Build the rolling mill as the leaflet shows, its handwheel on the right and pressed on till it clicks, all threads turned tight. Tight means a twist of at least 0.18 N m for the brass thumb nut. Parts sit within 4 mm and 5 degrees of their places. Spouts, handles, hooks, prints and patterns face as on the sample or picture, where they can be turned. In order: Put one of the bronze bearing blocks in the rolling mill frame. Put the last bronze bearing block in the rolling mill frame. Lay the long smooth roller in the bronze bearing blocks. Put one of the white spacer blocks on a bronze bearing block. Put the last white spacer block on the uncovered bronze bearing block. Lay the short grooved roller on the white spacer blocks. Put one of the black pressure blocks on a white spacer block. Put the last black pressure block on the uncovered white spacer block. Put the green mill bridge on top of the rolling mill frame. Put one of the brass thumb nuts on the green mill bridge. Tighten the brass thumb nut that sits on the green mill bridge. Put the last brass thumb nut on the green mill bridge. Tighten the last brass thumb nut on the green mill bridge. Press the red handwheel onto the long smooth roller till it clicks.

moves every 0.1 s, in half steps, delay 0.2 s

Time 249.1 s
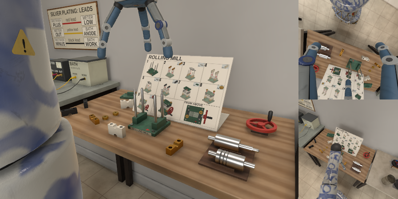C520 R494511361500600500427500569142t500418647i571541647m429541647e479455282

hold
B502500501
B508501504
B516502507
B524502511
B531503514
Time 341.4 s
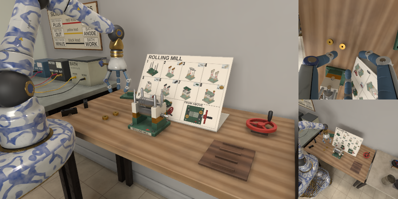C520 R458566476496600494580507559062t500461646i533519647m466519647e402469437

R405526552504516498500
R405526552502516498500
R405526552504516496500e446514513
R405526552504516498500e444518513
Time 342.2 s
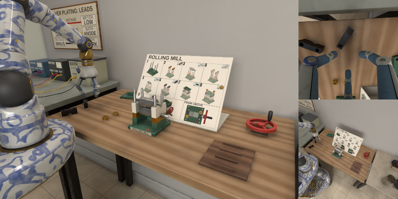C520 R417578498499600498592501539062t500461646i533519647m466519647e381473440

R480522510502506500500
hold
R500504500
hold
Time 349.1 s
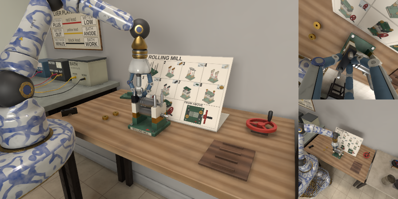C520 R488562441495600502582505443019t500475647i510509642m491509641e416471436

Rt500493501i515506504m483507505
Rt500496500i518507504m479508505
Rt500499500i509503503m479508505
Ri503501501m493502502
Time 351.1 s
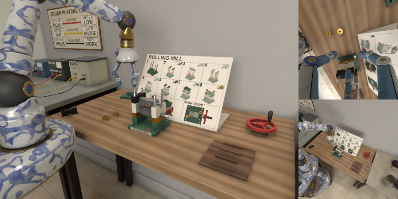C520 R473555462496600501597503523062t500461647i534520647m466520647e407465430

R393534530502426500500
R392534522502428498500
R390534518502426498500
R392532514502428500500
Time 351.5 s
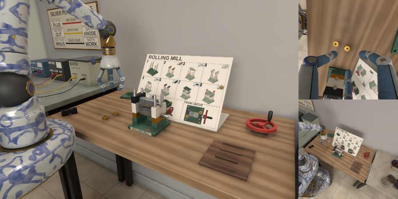C520 R451562469497600501571501571062t500461647i534520647m466520647e401461422

R390534512500430500500
R390534512500430500500
R390534512500430500500
R390532512502430500500e472502503
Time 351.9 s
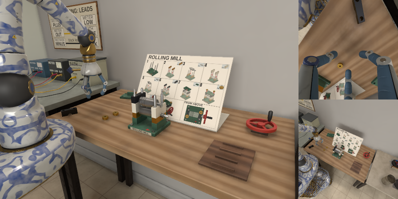C520 R428570472499600500525500597062t500461647i534520647m466520647e396459416

R392532510502430500500
R404532510500436500500
R420532508500444500500
R450528505500462500500
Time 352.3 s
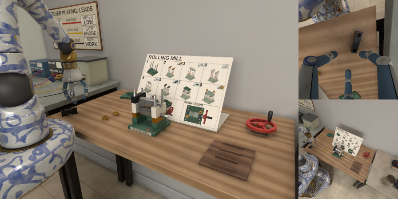C520 R405577475500600500474500596062t500461647i534520647m466520647e391459416

R476522502500478502500
R494512500500490502500
R500504500
hold
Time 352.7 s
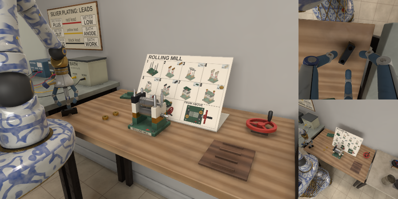C520 R395583476500600500450500587062t500461647i534520647m466520647e387461420

hold
hold
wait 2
R500514498t500506500i495497500m505497500
R500530496t500511500i490494500m510494500
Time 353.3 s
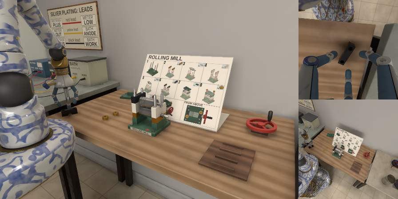C520 R395583476500600500450500587062t500461647i534520647m466520647e387461421

R502534496t500512500i490494500m511494500
R502528498t500512500i490494500m511493500
R500516498t500511500i490494500m510494500
Rt500503499i496497499m505497498
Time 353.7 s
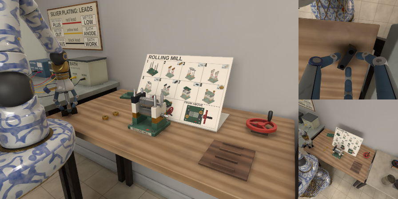C520 R395588475500600500450500587041t500472647i525515647m476514647e387462424

Rt500507497i491495496m509494496
Rt500511495i488492493m512492493
Rt500512495
Rt500513495i494493497m507493496
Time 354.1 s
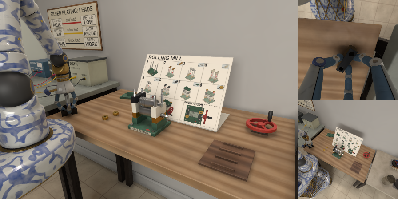C520 R395590475500600500450500587025t500478646i517511645m484511645e386463426

Ri497493499m503492498
Rt500511496i494494497m507493497
Ri493493496m507493496
R500498502
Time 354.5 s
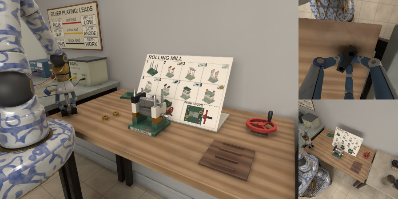C520 R395590475500600500450500587020t500478646i513510644m488510644e386463426

hold
R500498500
Rt500512495i496494497m504493497
hold
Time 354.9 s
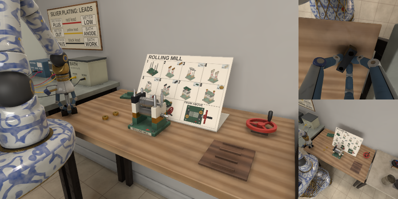C520 R395590475500600500450500587018t500478647i511510643m490510644e386463426

R502490500
R502476500500498500500
R518458498500496498500
R550444497500494498500
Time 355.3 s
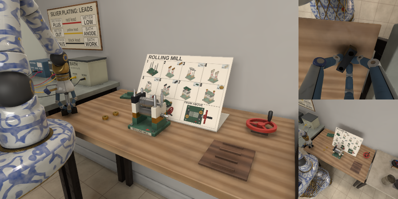C520 R395588475500600500450500587018t500478647i511510643m490510644e386463425

R578440494498492500500i497493497m503492497
R594446492498490500500
R600452492500490498500
R602456492500490498500i496494497m505494497
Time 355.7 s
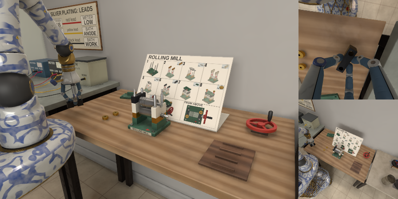C520 R407577474500600500446500584018t500478647i511510643m490510644e391459418

R604458492498490496500
R602458490498492496500
R602456484498492498500
R602454480500490498500
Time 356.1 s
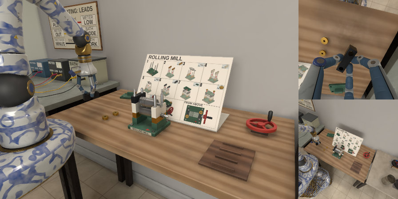C520 R429568473501600499440501580018t500478647i511510643m490510644e398458414

R599456474500490498500e516502502
R597456468498490498500
R593456464498490498500
R593454456498492496500
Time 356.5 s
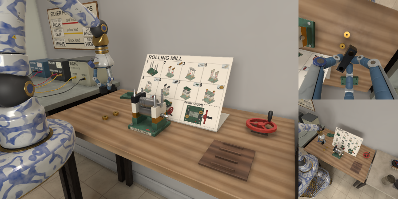C520 R451558468502600499434501575018t500478647i511510643m490510644e402458414

R589454452500492496500
R585456446500490498500
R585456440498490498500
R581456436498490498500
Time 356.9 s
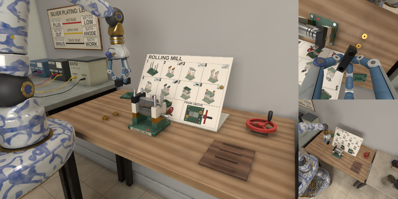C520 R470549459503600499429503571018t500478647i511510643m491510644e407458413

R579458434498492498500m504493497
R577460432498492498500
R579466430498490498500
R581476428498488496500e540514515
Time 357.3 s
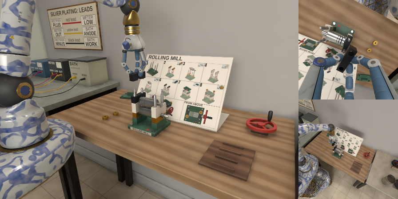C520 R487540445504600498425504566018t500478647i511510643m491510644e412459413

R571500439498488496500
R549532457498490498500
R528548475498492498500
R510542490
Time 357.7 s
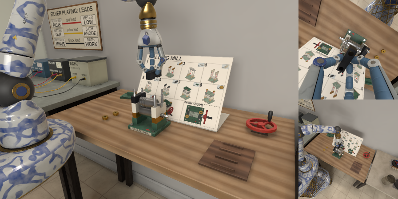C520 R503538431505600498419505559018t500478647i511510643m491510644e421462416

R500524496
R498508500
hold
Rm503492497
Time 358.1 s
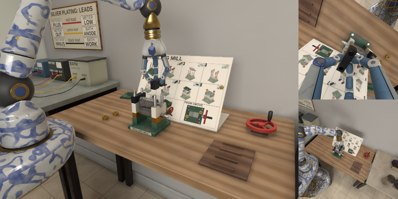C520 R505545429506600497418506557018t500478647i511510643m491510644e424464417

hold
R500498500
hold
hold
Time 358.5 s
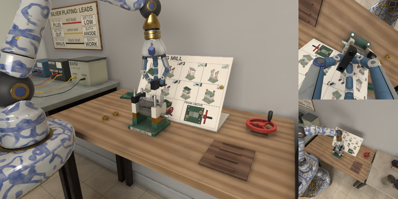C520 R506545429506600497418506557018t500478647i511510643m490510644e424464417

R500506498498500500500
R500516496496502498500
R500524496
R500526498
R500528498
R500530500
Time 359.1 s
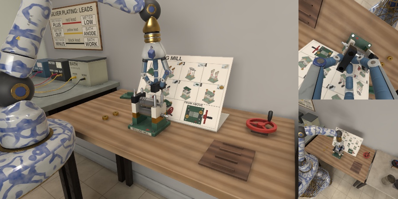C520 R506548429507600495418508557018t500478647i511510643m490510644e424464418

R498540500
R498548500
R500540500
R500526500e506508514
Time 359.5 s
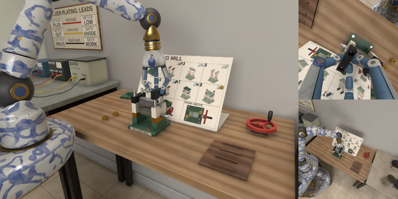C520 R506556429506600495418508557018t500478647i511510643m490510644e426465420

R498512500
R498506498
hold
hold
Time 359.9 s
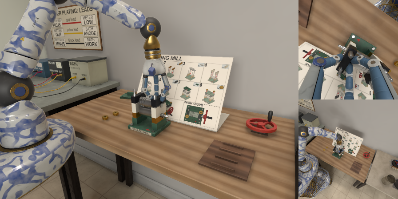C520 R506562429507600496418508557017t500478647i510509643m491509643e428467422

Rt500506498i498497499m501496499
Rt500501500i500500501m501500500
Rt500499500i501501500m499500500
Rt500499499i502501500m498501500
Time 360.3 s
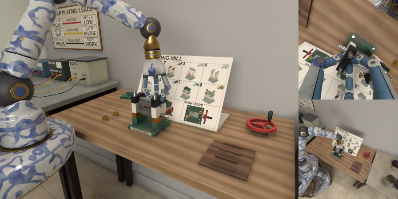C520 R506562429507600496418508557018t500477647i510509643m490509643e428467422

Rt500498499i503502500
R500504500t500498500i504502501m497502501
Rt500492500i513506503m487506504
Rt500494500i516506504m482508505
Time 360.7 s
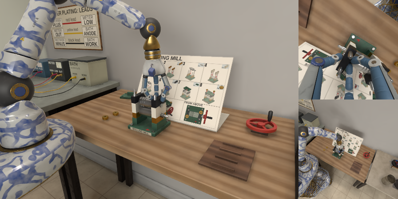C520 R505562429507600496418508557021t500474647i511510642m489510641e428467422

Ri517506504m480508505
Ri507502502m488504503
Rm498500501
Rt500501500i498499500m503498500
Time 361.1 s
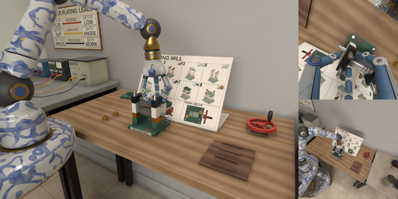C520 R506563429506600496418508557049t500468647i528516647m472517646e428467422

hold
hold
hold
R500484500t500496500i503502500m497502500
R500466502
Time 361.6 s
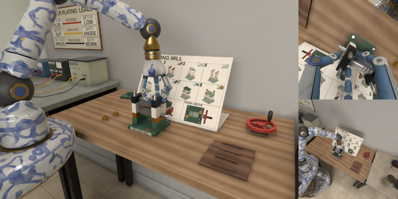C520 R506563429507600496418508557046t500469647i527516647m473516647e428467422

R494438508502510500500
R488422522502520500500
R471434547502530502500
R455458575504536502500
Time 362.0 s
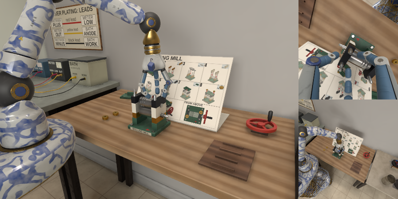C520 R505555430507600496420508559053t500465647i530517647m470517647e425465420

R446486591504536502500
R444506591502532502500e469504529
R446518591502528502500e473508535
R444522593502526500500e475510535
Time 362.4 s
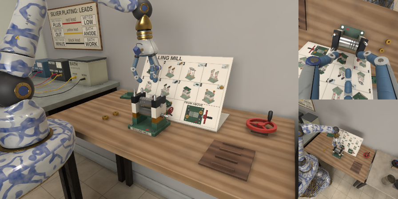C520 R496546443505600497436506577054t500465647i530518647m470517647e418463421

R444522591504526500500e477512534
R444522591504528502500
R446524593504528502500
R448524593502526502500
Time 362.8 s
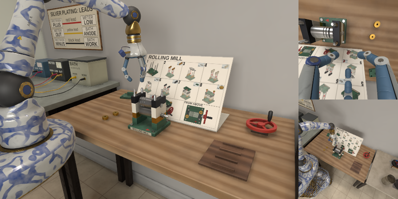C520 R484550463505600497453505588054t500465647i530518647m470517647e412465428

R450522595502528502500
R454522597502528502500
R458524597504528500500
R462524601504528500500e487546556
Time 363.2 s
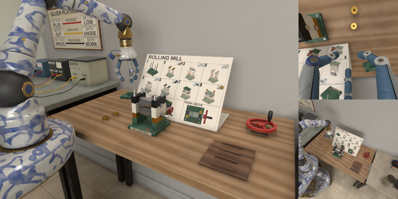C520 R473555483503600497472504596054t500465647i530518647m470517647e409470438

R470524603504528502500e495556562
R482522604504528502500
R502522604504530502500
R518524604504530502500
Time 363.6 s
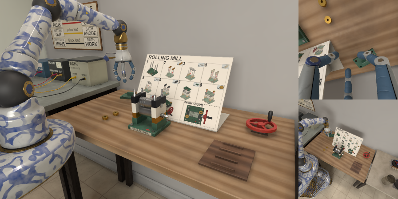C520 R464560504502600498493502600054t500465647i530518647m470517647e406480450

R532538597504532502500
R534554583504532502500
R525568558504528500500
R517570530504522500500
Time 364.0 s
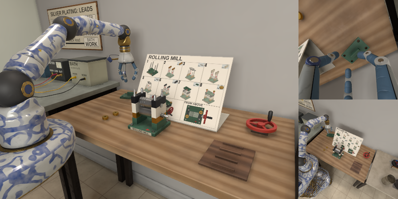C520 R466566526501600498515501599054t500465647i530518647m470517647e416500462

R508552512504512500500
R504534504
R502516500
hold
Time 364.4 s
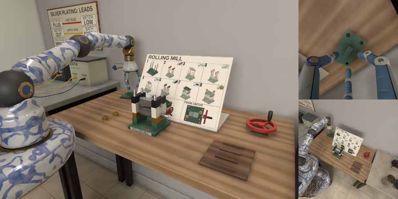C520 R469579534500600500531500595054t500465647i530518647m470517647e425515466

hold
hold
hold
hold
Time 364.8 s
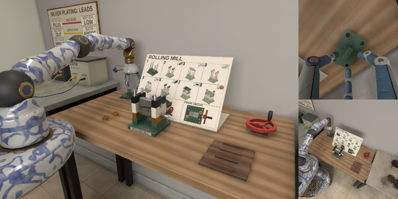C520 R470581534500600500531500595054t500465647i530518647m470517647e424515466

hold
R498506500t500506500i495497500m506497500
R494516500t500512500i490494500m510494500
R494528500t500513500i489494500m511494500
R496534500t500513500i489493500m511493500
R498530500t500513500i489493500m511493500
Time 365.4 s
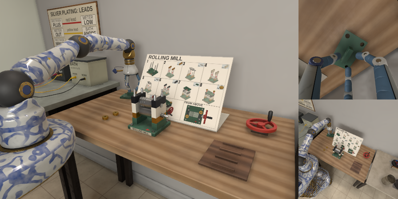C520 R469584534500600500531500595039t500473647i524514647m476514647e424515466

R498520500t500507499i494496499m506496499
Rt500510494i488493492m512492492
R500504500t500519487i479486483m522485482
Rt500526482i473481477m528481476
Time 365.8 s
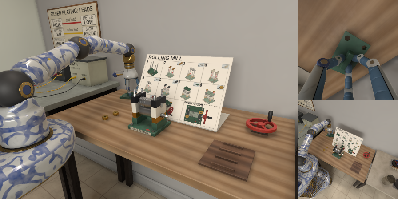C520 R469589534500600500531500595019t500483648i514510647m486510647e423517467

Ri481482483m520482482
Rt500527484i484482486m516481486
Rt500526485i484481486
Rm515480486
Rt500526484i485480485m515480485
hold
Ri486480485m514479485
R498496500
R498484498t500527483i487480486m513479486
R496468494
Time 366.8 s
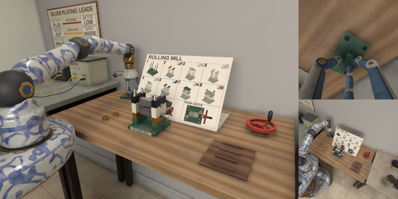C520 R469589534500600500531500595009t500483646i506508642m494508643e423517467

R479448474500502500500i488479486m512479486e460442493
R459440449500506500500e428408483
R443438431500508500500e413392472
R436446419498506500500t500528482i489479487m511479487
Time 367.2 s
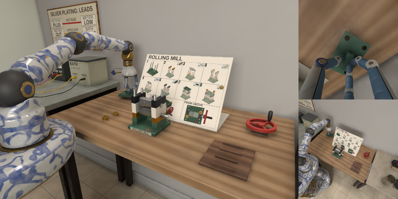C520 R466583531500600500532500595008t500483646i506507642m494508643e419511467

R446454413498506500500
R458454407498508500500t500529482i490479488m509478488
R482448402498508500500
R500446402498506500500
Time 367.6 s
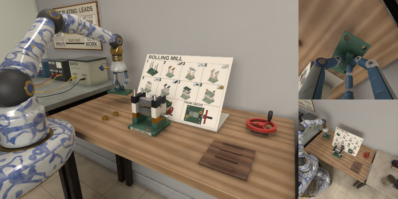C520 R454574514500600501537499593008t500482646i506507643m494507643e402489458

R520444406498506500500t500530481i492479488m508478488
R532444409498508500500e503458450
R542444411496508500500
R548444413496508500500i493478489m507478489
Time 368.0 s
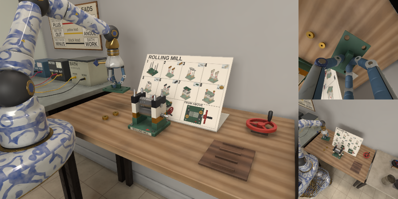C520 R455564494500600501541499591008t500482646i506507643m494507643e398474444

R554444415498506500500
R556446417498506500500
R558446421498506500500
R560448423498508500500
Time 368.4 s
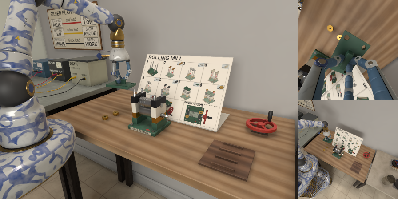C520 R466554476500600500546500589008t500482646i506506643m494506643e400467434

R562448423500506500500e524492480
R560448421500506500500
R560450421498506500500t500531480i494478489m506478489
R562452421498506500500
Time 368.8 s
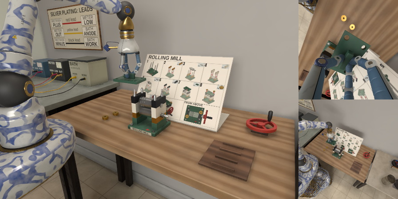C520 R479544459500600500550500587008t500482646i506506643m494506643e405464427

R562464421498508498500
R558480423498508498500
R545512439500508500500
R529538463500506500500
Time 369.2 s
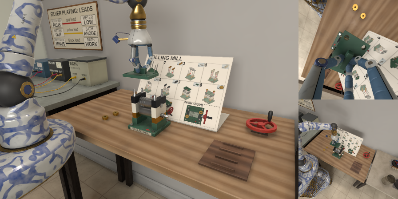C520 R492536442500600500554500584008t500482646i506506643m494506643e412463424

R512542484e512512520
R502528494e502508516
R498510500e500502506
Rt500532478i494479489
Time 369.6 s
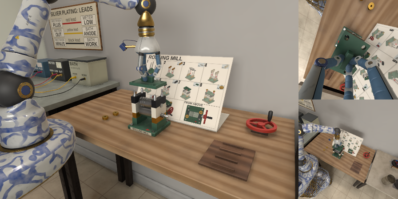C520 R498544435500600500557500582008t500482646i507506643m494506643e418466426

hold
hold
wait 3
R498500504500500498500
R496508506500500496500
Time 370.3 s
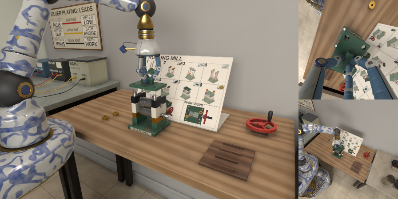C520 R498545436500600500557500582008t500482646i507506643m494506643e418466427

R496516504i494479490m505479490
R498520500
R500520498
R498520498
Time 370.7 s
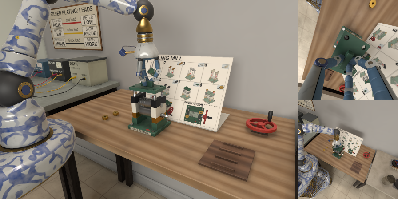C520 R497549436502600500557499582008t500482646i507506643m494506643e418466427

R498518498
R500514500
R500506500
hold
